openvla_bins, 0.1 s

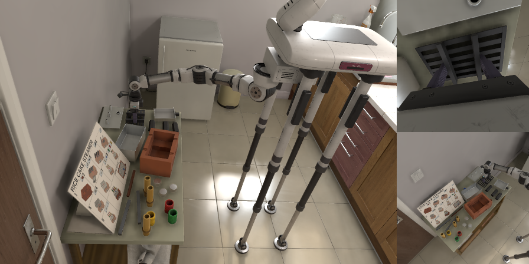R -369 -91 1786, -11 78 62, -10 -63 77, 74. Base. Camera 1113, 12 -77 -62

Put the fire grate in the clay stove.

130 118 119 128 128 129 157 128 128 128
